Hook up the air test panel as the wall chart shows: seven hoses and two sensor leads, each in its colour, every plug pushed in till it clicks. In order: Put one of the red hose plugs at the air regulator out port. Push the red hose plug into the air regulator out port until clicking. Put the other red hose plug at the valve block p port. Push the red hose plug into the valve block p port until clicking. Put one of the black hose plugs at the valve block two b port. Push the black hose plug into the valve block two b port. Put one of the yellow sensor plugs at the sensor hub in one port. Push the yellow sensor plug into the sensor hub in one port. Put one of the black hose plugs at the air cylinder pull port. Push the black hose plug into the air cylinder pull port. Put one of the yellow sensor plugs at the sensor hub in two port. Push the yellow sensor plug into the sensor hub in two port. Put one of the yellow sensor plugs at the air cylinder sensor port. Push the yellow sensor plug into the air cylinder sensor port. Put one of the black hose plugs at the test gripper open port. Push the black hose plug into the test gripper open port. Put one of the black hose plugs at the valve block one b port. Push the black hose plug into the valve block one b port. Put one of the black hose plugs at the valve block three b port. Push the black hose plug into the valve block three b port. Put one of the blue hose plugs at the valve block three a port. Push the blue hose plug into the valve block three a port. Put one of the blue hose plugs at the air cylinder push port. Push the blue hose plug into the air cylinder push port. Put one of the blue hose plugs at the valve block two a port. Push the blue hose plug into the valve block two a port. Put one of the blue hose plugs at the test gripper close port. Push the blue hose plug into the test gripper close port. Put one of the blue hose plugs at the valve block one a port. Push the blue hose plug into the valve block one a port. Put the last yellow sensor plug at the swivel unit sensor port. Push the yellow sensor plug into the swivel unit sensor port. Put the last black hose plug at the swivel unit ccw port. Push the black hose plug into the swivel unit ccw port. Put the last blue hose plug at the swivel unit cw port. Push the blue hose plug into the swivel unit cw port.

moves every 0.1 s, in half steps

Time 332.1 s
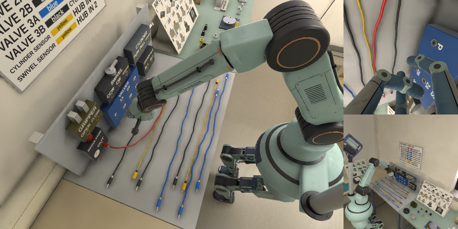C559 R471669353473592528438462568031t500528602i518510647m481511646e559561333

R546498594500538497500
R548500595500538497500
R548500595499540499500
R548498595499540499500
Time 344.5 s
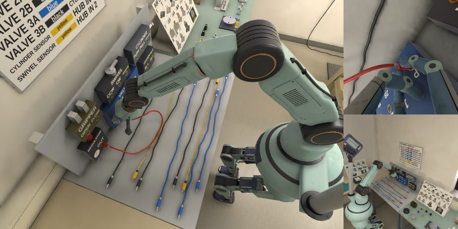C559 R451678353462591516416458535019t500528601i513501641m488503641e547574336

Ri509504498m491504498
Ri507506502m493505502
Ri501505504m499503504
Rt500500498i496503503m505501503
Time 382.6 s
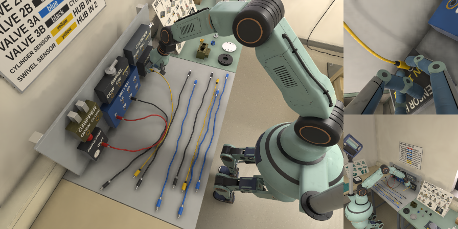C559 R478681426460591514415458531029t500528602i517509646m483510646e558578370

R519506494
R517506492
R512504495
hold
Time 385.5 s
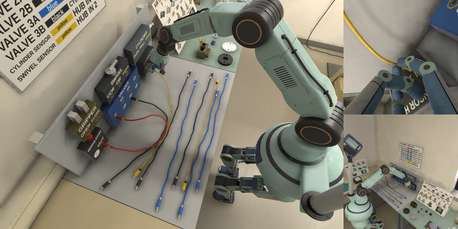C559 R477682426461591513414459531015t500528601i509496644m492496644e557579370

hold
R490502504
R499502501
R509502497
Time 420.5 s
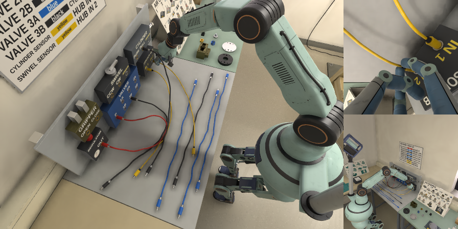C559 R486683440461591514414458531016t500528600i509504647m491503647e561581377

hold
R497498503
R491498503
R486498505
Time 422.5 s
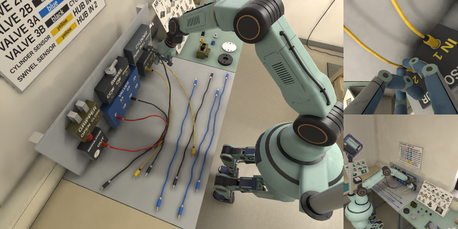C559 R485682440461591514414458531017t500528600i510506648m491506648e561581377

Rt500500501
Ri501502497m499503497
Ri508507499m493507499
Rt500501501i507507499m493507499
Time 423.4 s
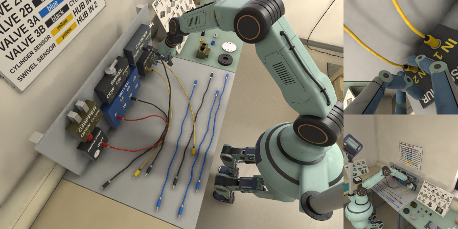C559 R486682440461591514414459531031t500528601i518511647m481511647e561581377

Rm501499500
hold
Rt500500501
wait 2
R506478497t500501501
R516454493
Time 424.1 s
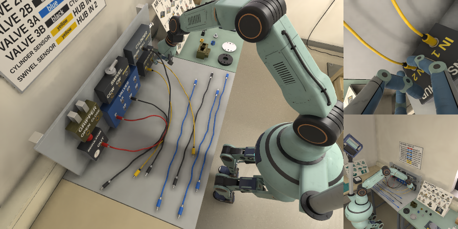C559 R487679440461591514414458531031t500528602i518510647m482511647e562579376

R526428490
R530414488
R533404486
R533400480
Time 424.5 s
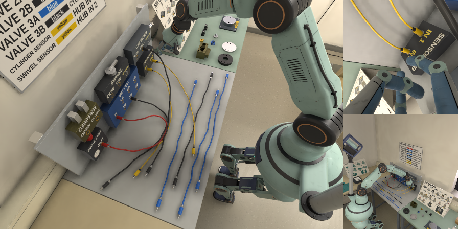C559 R493660437460591514415458531031t500529603i518510647m482511647e569568370

R531400466
R526408449
R513428425
R502452408499498499500
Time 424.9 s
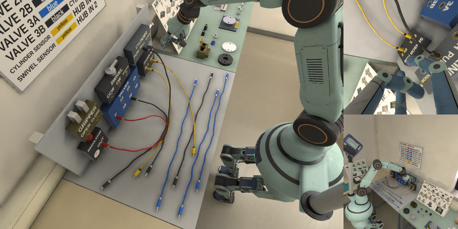C559 R498642424460591514415458531031t500529602i518510647m482511647e578556359

R491480399500488497500
R482502396500476497500
R475516397497470497500
R475524400497466497500
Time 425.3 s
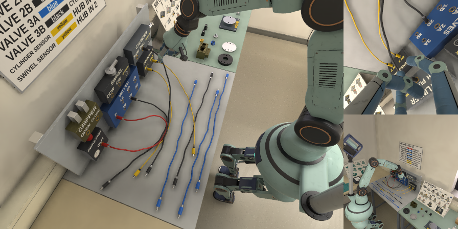C559 R494643402460591507410460515031t500529603i518510647m482511647e582550349

R475528400497464497500
R474526399499464499500
R472526400499464499500
R474526401499464496500
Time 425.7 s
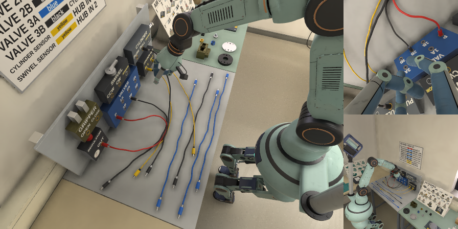C559 R489649379461592497408461490031t500529602i518510647m482511647e580550344

R474528401499464496500
R472528400499464499500
R472526400499464499500
R474526401500466497500
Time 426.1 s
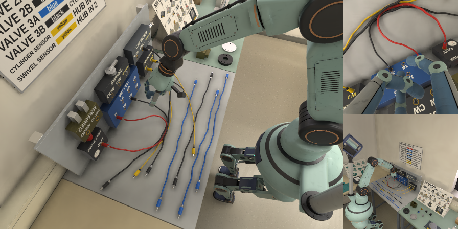C559 R484655357466593487413464466031t500529603i518510647m482511647e576551341

R472528400500466497500
R471528398499464499500
R472528400499464499500
R472526403501466499500
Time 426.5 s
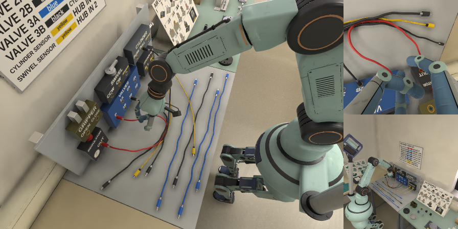C559 R478661335472594479424465445031t500529602i518510647m482511647e569555337

R472530403501466499500
R474536401501464499500
R474544404500464500500
R476552410499466499500
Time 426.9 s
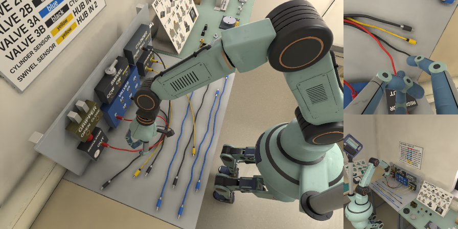C559 R473669314479594474441467426031t500529602i518510647m482511647e560561331

R481558427500470497500
R488560446500476500500
R494552467
R498540483
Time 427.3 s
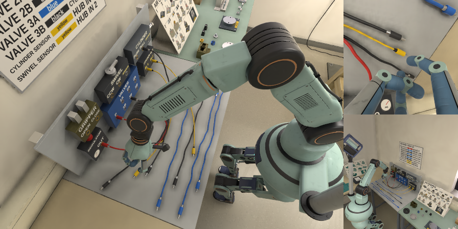C559 R471681304484595472452468419031t500529603i518510647m482511647e551569327

R500522494500500500500
hold
R500500500
hold
R500502500500502500500
R501516501500510500500
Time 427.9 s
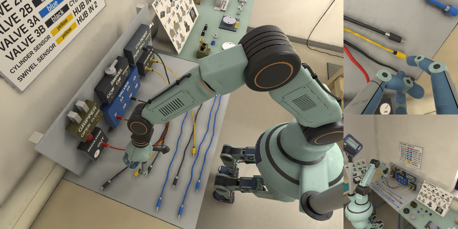C559 R471683303484595472451468419031t500529602i518510647m482511647e549571326

R504532502500520500500
R503540500
R500538500500506500500
R500530500
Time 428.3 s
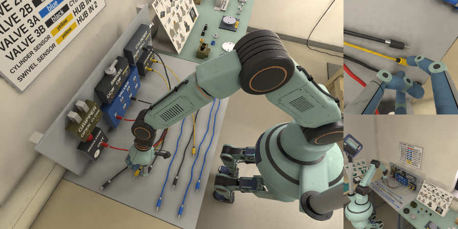C559 R471691303481595474444468424031t500529603i518510647m482511647e547573326

R501524501
R501514501
R500508500
hold
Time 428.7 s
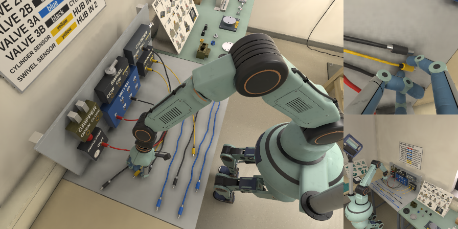C559 R471694303481595474444468424031t500529603i518510647m482511647e546575326

R500502500
hold
hold
Ri486492495m513492496
Ri482490490m518490490
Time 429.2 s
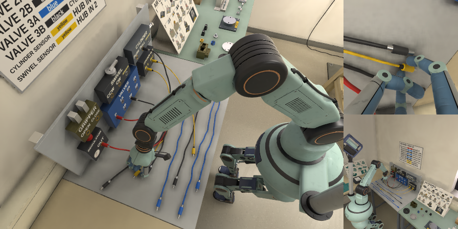C559 R471695303481595474444468424027t500529602i515509646m485509646e546575326

Ri482490489m517490489
Ri482492488m518492488
Ri480496488m520495488
Ri480498488m521499488
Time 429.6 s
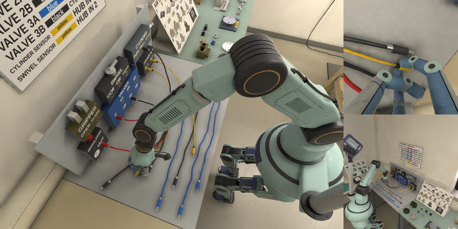C559 R471695303481595474444468424018t500529603i511501642m488501643e546575326

hold
Ri480499489
Rt500499498
hold
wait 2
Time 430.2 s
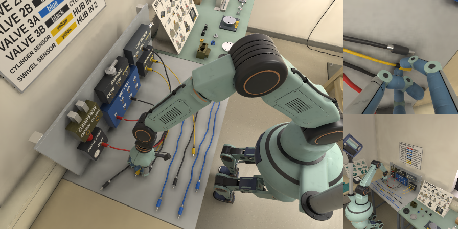C559 R471695303481595474444468424017t500528601i511501642m489501643e546575326

R500476500
R503450503
R508430517501506501500
R517420536500514500500
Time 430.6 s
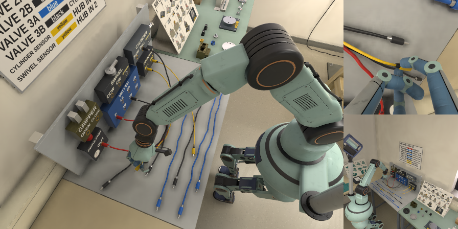C559 R472683306480595475442468425017t500528601i511501642m489502643e550570327

R526424558500520500500
R537436575500524500500
R542450586500528500500
R543462591499528499500
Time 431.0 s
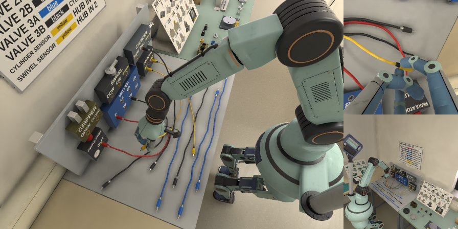C559 R480670323475594478429467438017t500528601i511501643m489503643e563558332

R543470594500528497500
R545474598501528499500
R545476598501528499500
R546476596501528499500
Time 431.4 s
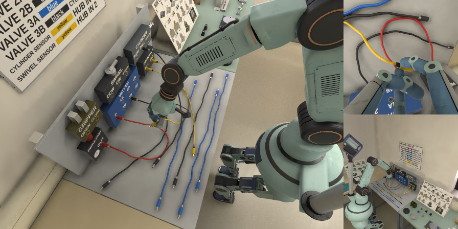C559 R488665341472594483419467452017t500528601i511501643m489503643e573552337

R546476596501528499500
R545476595501528499500
R546476596501528499500
R545478595501528499500
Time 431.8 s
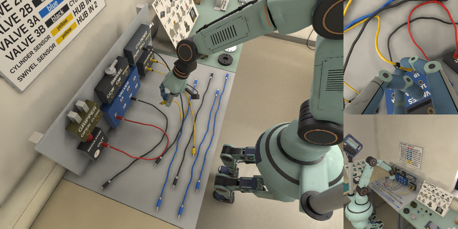C559 R499659365469595490410467473017t500528601i511501643m489503643e581549341

R545476598501528499500
R543476596501526499500
R543476596501528499500
R543476596501528499500
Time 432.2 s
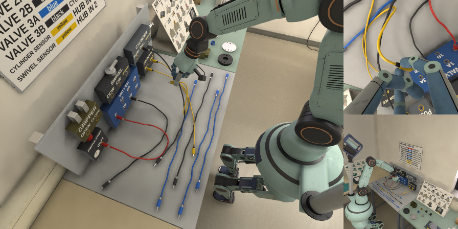C559 R508654386468595497406468492017t500528601i511501643m489503643e586547343

R538478596501528499500
R532478599501528499500
R516478602501528499500
R498480603501528499500
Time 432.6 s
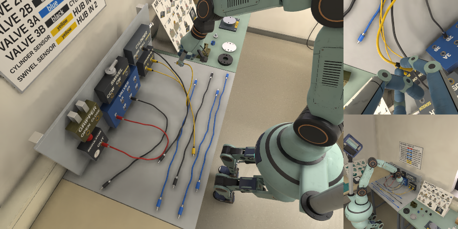C559 R513649408468595503406468512017t500528601i511501643m489503643e586548349

R471486598501528501500
R450490590501528501500
R429494580503524500500
R417496566503518500500
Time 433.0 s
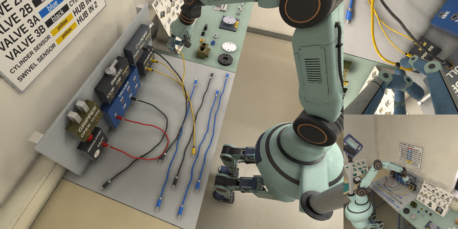C559 R501647427470595509410468529017t500528601i511501643m489503643e577557360

R416500554501512501500
R422502543
R440502529
R460500518
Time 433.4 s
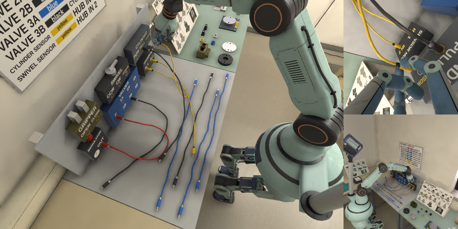C559 R487647435470595510411468532017t500528601i511501643m489503643e567569369

R480500511
hold
hold
hold
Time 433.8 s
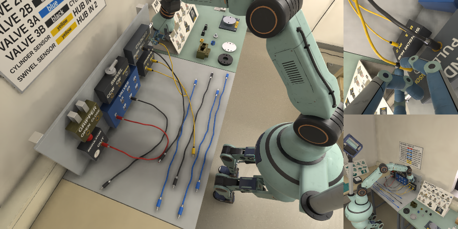C559 R485647436469595511411468532017t500528601i511501643m489503643e565571370

R497500500500500497500
R497500503499500493500
R497502503497500491500
R499502501497500494500
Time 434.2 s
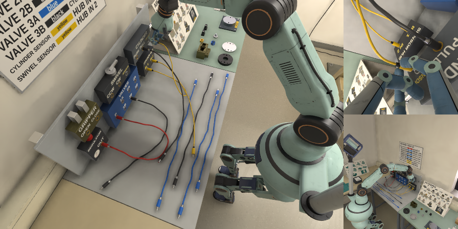C559 R485647437474596510410472533017t500528601i511501643m489503643e564573371

hold
R499500499499500499500
hold
hold
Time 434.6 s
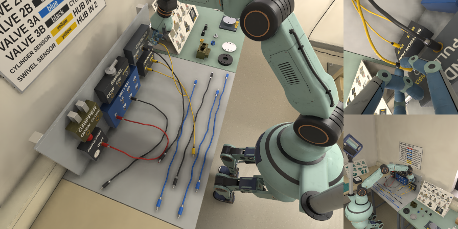C559 R484647436475596509409473533017t500528601i511501643m489503643e563574372

hold
R497498503
R491498505
R490500504
R490500504
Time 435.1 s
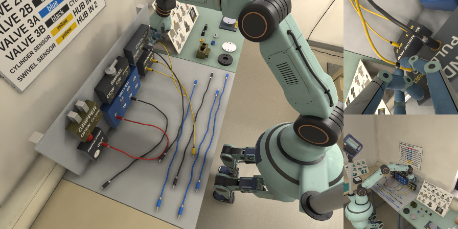C559 R483647437475596509409473533017t500528601i511501643m489503643e562576373

R490500504
R490500504501500501500
R490500504503500506500
R491500503504500510500
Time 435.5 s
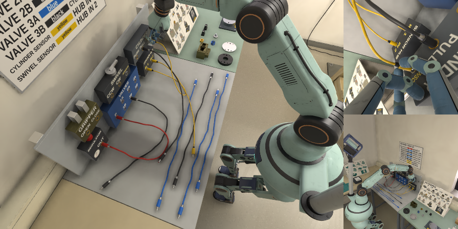C559 R481647438474596510410472533017t500528601i511499642m489501642e561577373

R493500501505498514500
R496500501507498516500
R500500500505500514500
R506500497504500513500
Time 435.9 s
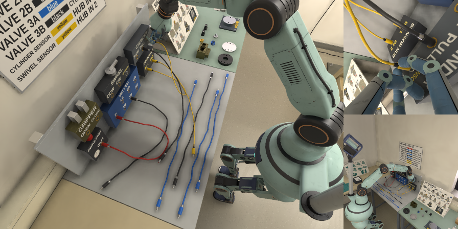C559 R481647438464592513413462531017t500528601i511498642m489500642e565572371

R506500497503500509500
hold
hold
hold
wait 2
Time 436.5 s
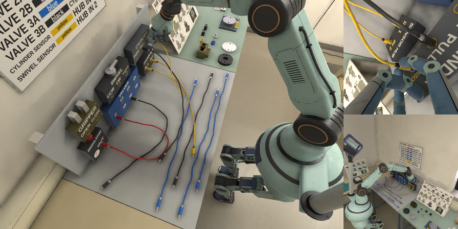C559 R482647438461591514414459531017t500528601i511499642m489502642e566570370

hold
hold
Rt500501502i506504499m495504499
Rt500500499i508505499m492505499
R500498500t500500499i508505499m491505499
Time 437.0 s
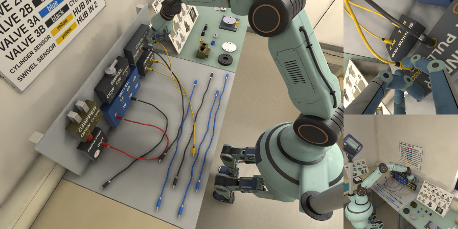C559 R482647438461591514414458531024t500528601i516503641m485505641e566570370

Ri510507501m490506501
Ri503505503m497504503
Rt500500501i498503504m502502504
Ri495501503m505500503
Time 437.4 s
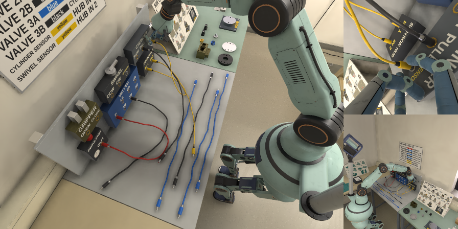C559 R482647438461591514414458531032t500528601i520509645m480510645e566570370

Rt500500502i496501503m504500503
hold
hold
hold
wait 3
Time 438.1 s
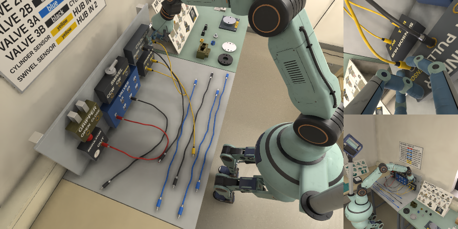C559 R482647438461591514414458531028t500528602i517509647m483509647e566570370

hold
hold
hold
R509504495
R517506492
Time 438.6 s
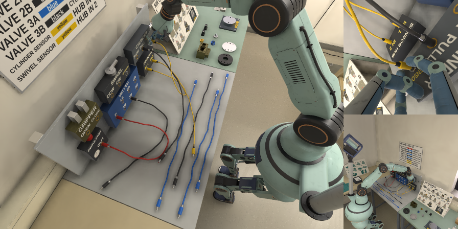C559 R482647437461591514414458531028t500528602i517509647m483510647e567569369

R517506492
R512504495
R506502497
hold
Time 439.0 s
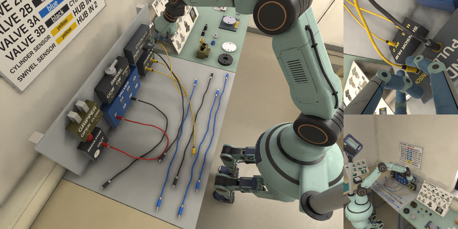C559 R485648436461591514414458531028t500528602i517509647m483509647e568567368

hold
hold
Ri490494499m510494499
hold
Ri490495498m510495498
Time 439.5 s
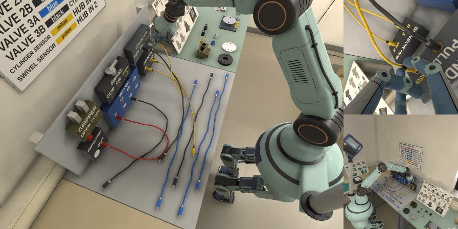C559 R485648436461591514414458531019t500528602i511506647m489506647e568567368

Ri493496498m507496498
Ri489495496m510495496
Ri485494494m514494494
Ri483494492m516494492
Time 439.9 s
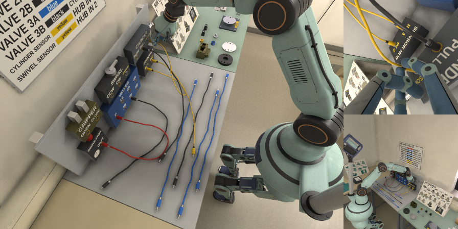C559 R485648436461591514414458531016t500528602i509504648m491504648e568567368

Ri481494489m519494490
Rt500500499i480495489m521495488
Rt500500498i480497489m521496488
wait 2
R496498501
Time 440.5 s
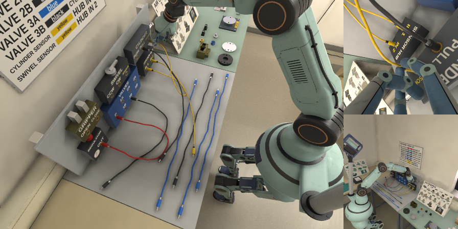C559 R485648436461591514414458531015t500528600i508503648m491503647e568567368

R491496503
R486496505
R483498508
R480500508
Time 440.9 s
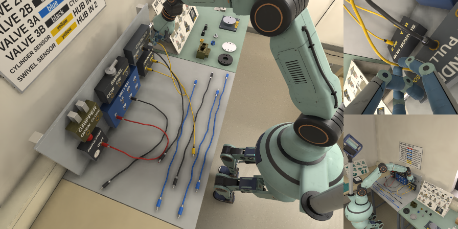C559 R483648437461591513414459531015t500528601i509497646m491498646e567569369

R477498508
R477498508i494512500m506511500
R480500508i494515499m506514500
R484502507i495515499m506515500
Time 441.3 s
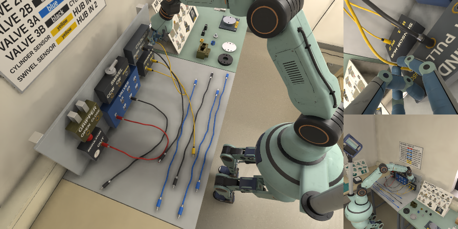C559 R481647438461591513414459531016t500528600i510496644m491496644e565571370

R483500505i495515500m505515501
R483502505m504516502
Rt500500501i493514503m503516504
R491500503
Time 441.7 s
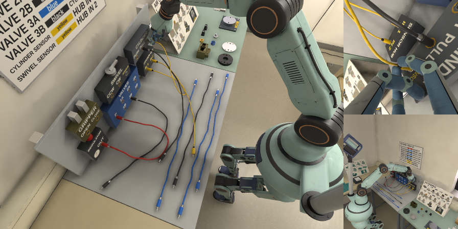C559 R481647438461591513414459531016t500528601i510496644m491496644e565571370

R501502499
R510502496
R514502495
R510502496t500500499i494501498m506501498
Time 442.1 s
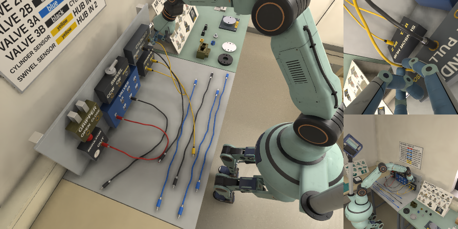C559 R484647436461591514414459531019t500528601i509507648m490507648e567568369

Ri491497495m510496495
Ri488492492m512493492
Ri487493492
Rt500500501i503503498m498502498
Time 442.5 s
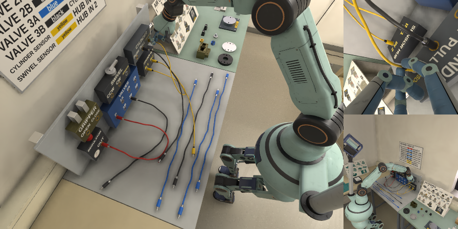C559 R484647436461591514414458531016t500528600i509504647m491505647e568568368

Ri507507499m493507499
Rt500500502i507507499m493508499
R501498501i510508500m490508501
Ri506502502m495502502
